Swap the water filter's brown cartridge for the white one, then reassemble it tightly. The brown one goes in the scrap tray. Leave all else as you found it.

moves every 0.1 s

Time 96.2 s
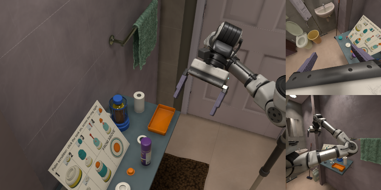C546 R538657387457564437417499556110e577682489

hold
R500497500
R500491500e500491500
R500482500e500482500
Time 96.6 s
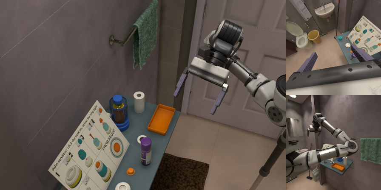C546 R538655387457564437417499556110e577681489

R500475500e500475500
R500472500e499473499
R500474500e499475499
R500477500e500477500
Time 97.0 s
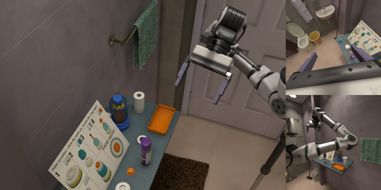C546 R538644387457564437417499556110e577670489

R500482500e501480501
R500488500e501486501
hold
R500500500
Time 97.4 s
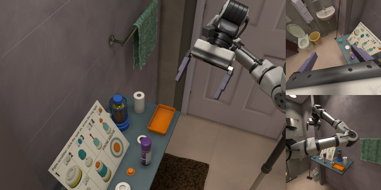C546 R538640387457564437417499556110e577664489

hold
hold
hold
R491509508503501498500
R482519518506503496500
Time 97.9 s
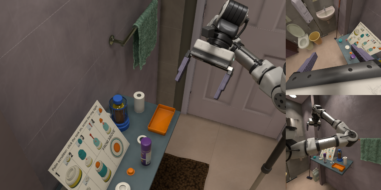C546 R537641388457566438417499556110e577665489

R473528526508504494500
R469532531509504492500
R466534532510505491500
R466534533511505491500
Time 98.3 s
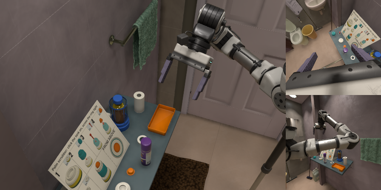C546 R524654400461577449421500561110e579668491

R467534533511505492500
R467534533510505492500
R467534533510505491500
R467534533510505491460e492501495
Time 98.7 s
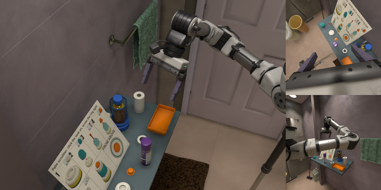C546 R510668413468588464425500566110e579668490

R467534532510505491460
R467534532509506491460
R467534531509505491500e491487493
R467533532509505491460e489483491
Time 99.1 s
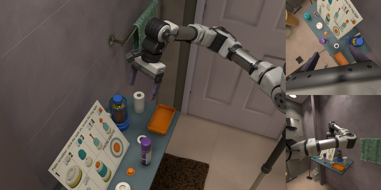C546 R496682426478595478430501571089e575667488

R467533532509505490465e486485488
R467533531509505490500e481493484
R467533531509505490500e477497480
R468532531509505491500e474500477
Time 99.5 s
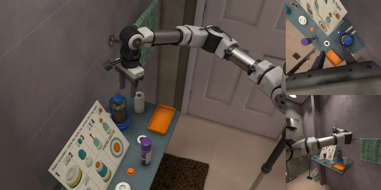C546 R483696440491599491435501576054e567663481

R473527526507504492500e477502478
R479521519505503494500
R488511510503502497500
R495504503
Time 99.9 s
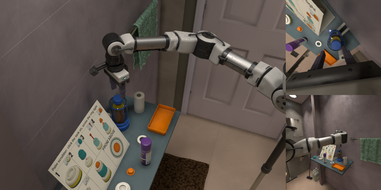C546 R474705448500600499439501579054e559664473

hold
hold
hold
R499507501
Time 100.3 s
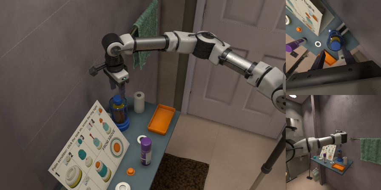C546 R474705448500600500439500579054e559664473

R498515503
R497522504
R497524504501500500500
R499524503
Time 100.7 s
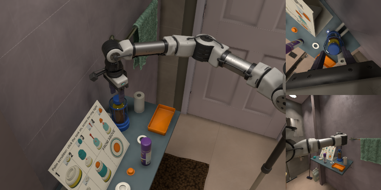C546 R473714450500600501439500579054e559667474

R500521501
R500513500
hold
R500500500
R500500500500500500460
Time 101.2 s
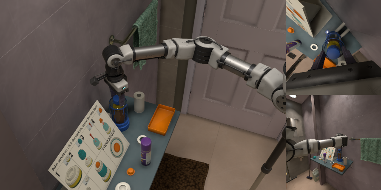C546 R473718450500600501439499579054e560670474

R500500500500500500460
R500500500500500500460
hold
R500500500500500500460
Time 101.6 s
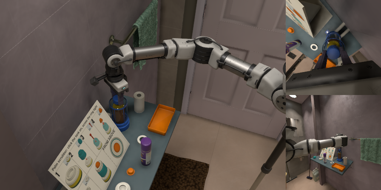C546 R473718450500600501439499579039e560670474

R500500500500500500490
R500500500500500500490
R500500500500500500490
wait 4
R500500500499479500500
R500500500499458500500
R500500500499446500500
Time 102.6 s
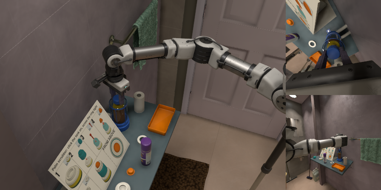C546 R473718450500600501420499560039e560670474

R501500500499445500500
R501500500498445500500
R501500500498446500500
R500500501498446500500
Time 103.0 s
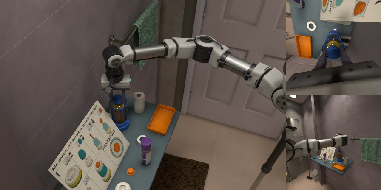C546 R473718450499600502401500488039e560669474

R500500501498446500500
R500500501498446500500
R500500501498446499500
R500500501498446499500e501505500
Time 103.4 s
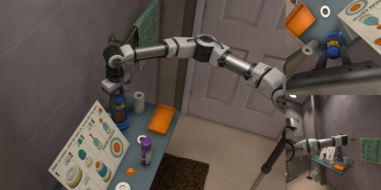C546 R473718450499600502437501423039e560669475

R500500501498446499500
R500500501498446499500
R500500501498450499512
R500500501498468498500
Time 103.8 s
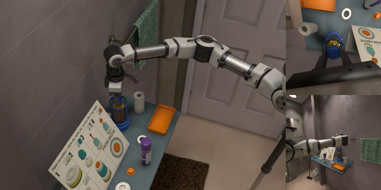C546 R473718450498600502506502400039e560669475

R500500501498487498500
hold
hold
R500500499499500499500
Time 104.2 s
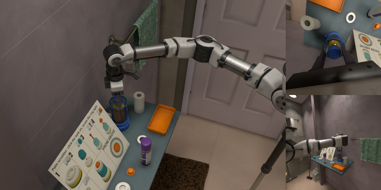C546 R473718450499600501517501402051e560669475

R500500499500504500500
R500500499500523500500
R500500500500545499500
R500500500500557499500
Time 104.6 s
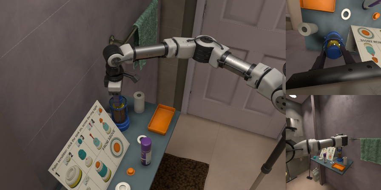C546 R473718450500600500487500401051e560669474

R500500500500559500500
R500500500501559500500
R500500500501559500500e500504500
R500500499500560500500
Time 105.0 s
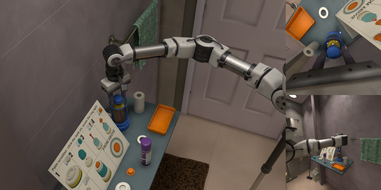C546 R473718450500600501418500443051e560669474

R500500499500560500500
R500499500501560499500
R500499500501559499500
R499500500500559500500
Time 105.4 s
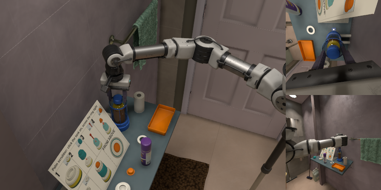C546 R473717450500600501403500523051e560670474

R499500500500555500500
R500500500500536500500
R500500500501515500500
hold
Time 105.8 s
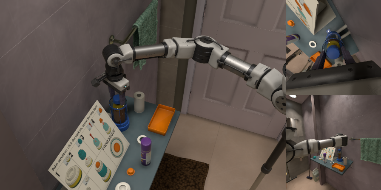C546 R473717450500600500428499569051e560670474

R500500500500500500460
R500500500500500500460
R500500500500500500460
hold
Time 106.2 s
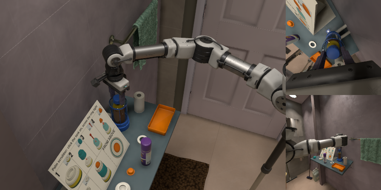C546 R473717450500600501428499569041e560669474

R500500500500499500460
R500500500500500500490
R500500500500496500490
R500500500500477500490
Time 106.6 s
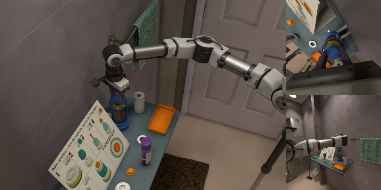C546 R473717450500600501425499566039e560669474

R500500500499455500500
R500500500499443500500
R500500500499441500500
R500500500499441500500
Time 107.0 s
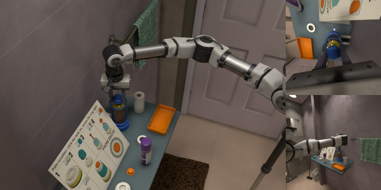C546 R473717450500600501400500494039e560669474

R499500500498441500500
R499500500498440500500
R499499500498440500500
R499499500498441500500
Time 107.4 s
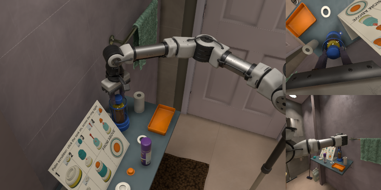C546 R473717450499600502438501422039e560668474

R499499500498441499500
R499499500498441499500
R499499500498444499512
R499500500498463499500
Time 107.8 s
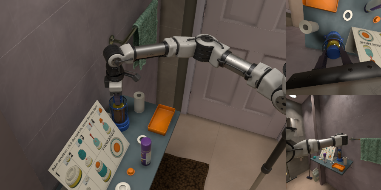C546 R473717450499600502512502401039e560668475

hold
hold
hold
hold
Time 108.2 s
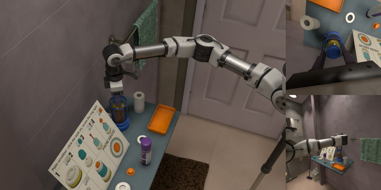C546 R473717450500600501517501402051e560668474

R500499499500504500500
R500499500500523500500e499503500
R500500500500544500500
R500501500500557500500
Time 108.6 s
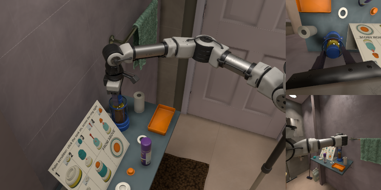C546 R473717450499600500477500403051e560669474

R500501500501559499500
R500499500501560499500
R500500500500559500500
R500500500500559500500
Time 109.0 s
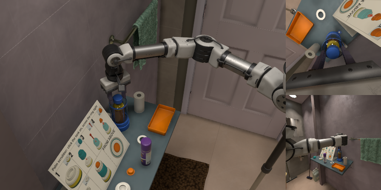C546 R473717450499600500412500452051e560669474

R500500500500559500500e499503500
R500500500501560500500
R500500500501560500500
R500500500500560500500
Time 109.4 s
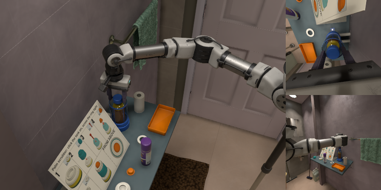C546 R473717450499600501406499533051e560669474

R500500500500555499500
R501500500500536499500
R500500500500515500500
R500500500
